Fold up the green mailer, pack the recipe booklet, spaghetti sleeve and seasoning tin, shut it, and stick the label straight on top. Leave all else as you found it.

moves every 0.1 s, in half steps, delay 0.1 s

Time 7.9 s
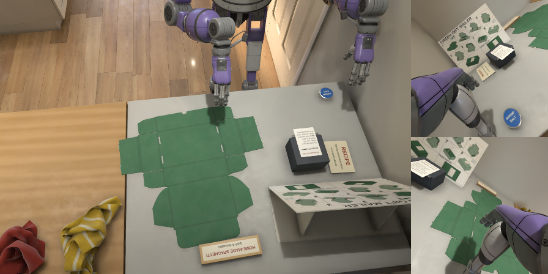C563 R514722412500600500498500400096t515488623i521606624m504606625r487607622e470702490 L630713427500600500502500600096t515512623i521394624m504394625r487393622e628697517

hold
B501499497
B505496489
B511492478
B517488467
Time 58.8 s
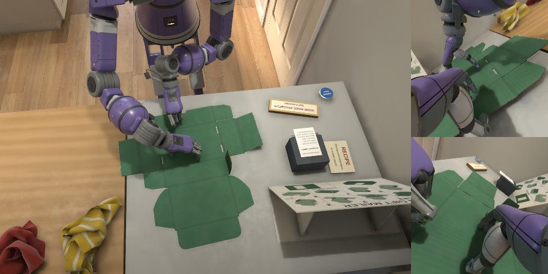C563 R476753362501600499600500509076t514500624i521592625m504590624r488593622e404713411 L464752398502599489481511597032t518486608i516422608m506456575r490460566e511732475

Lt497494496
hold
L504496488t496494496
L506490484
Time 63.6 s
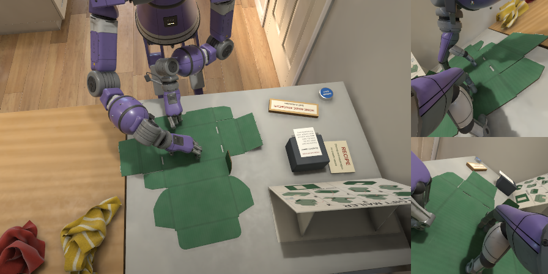C563 R476753362501600498600499508076t513499624i521591625m503589624r488593622e404713411 L463757398502599490480511597033t516487608i516422608m506456575r490460566e512732476

L503490491483500496500t500496499
L502486492478500495500t500495498
L502482492472498494500e517500508
L503480491472498494500t500494497
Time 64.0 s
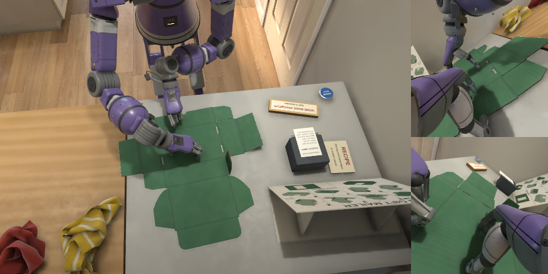C563 R476753362501600498600499508076t513499624i521591625m503589624r488593622e404713411 L464755398504598480480520596034t516488609i516422608m506456575r490460566e513733478

L502478489471500495500t500493497
L504478488472500494500
L505478485478500495500t499493497
L502482489489500498500t499500500
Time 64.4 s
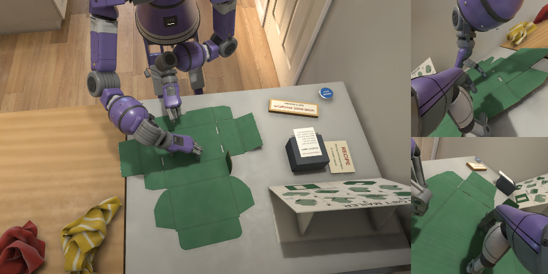C563 R477753362501600498600499508076t513499624i521591625m503589624r488593622e404713411 L464749396508591460481541589027t516481606i516422608m506456575r490460566e517732480

L503482491t500503501
L504482488t500504501
L503484486
L501490490
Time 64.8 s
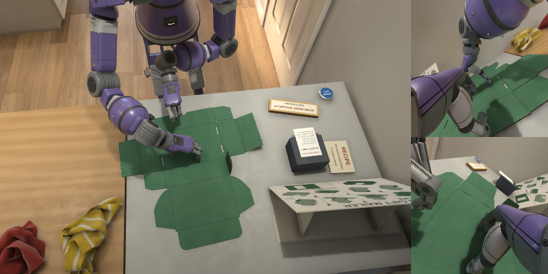C563 R477753362501600498600499508076t513499624i521591625m503589624r488593622e404713411 L465745394509590457481544588030t516484607i516422608m506456575r490460566e516732478

hold
hold
hold
R493524507 L502504506
R493508507 L503506515503500501500
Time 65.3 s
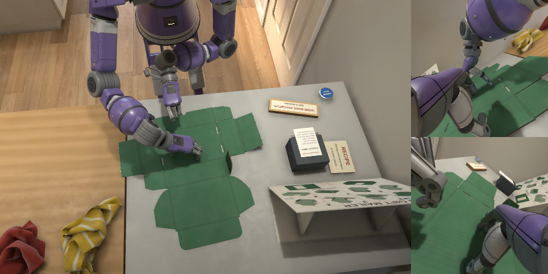C563 R476753362501600498600499508076t512500624i521591625m503589624r488593622e404713411 L465744394509590457481544588030t516484607i516422608m506456575r490460566e516732479

R494490506 L501506521
R495470503t502505500i500496500m501494500r500491500 L501506523503500501500
R481442489500498500500t502520499i499489500m501489499 L502508525e508498512
R467424474t502536495i499480499m501485498r500493500 L502508522503498501500e509498511
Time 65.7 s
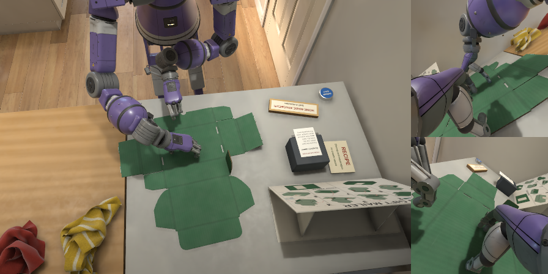C563 R475748362500600500600500509068t515506625i521589625m504588625r488588622e402711410 L465746398508591458481542589030t516484607i516422608m506456575r490460566e517733482

R465418468502498499500t500498500i500497500m500499501r500499500 L502508522
R482430471500496500500t499491500i500499500m500498501r500495500 L501508521503500501500
R523454480497496499500t499492501i500497500m500494501r500489500 L501506513
R565474487493496500500t500508500i500488500m500488500r500488500
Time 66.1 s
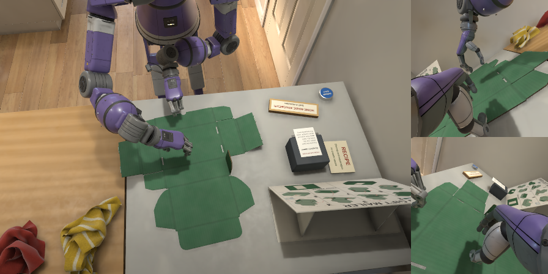C563 R469734357500600499599500511049t515516624i521580625m504581625r488583622e400706405 L465747402508591460480541589030t516484607i516422608m506456575r490460566e519732484

R593490493492496498500t500512500i500489500m500489500r500488500 L500502500
R602492492489496498500t501514498i500493499m500496499r500495500
R601496494489496498500t503531490i500484495m500491497r500496500
R602496496489496498500t500500501i500499500m500498500
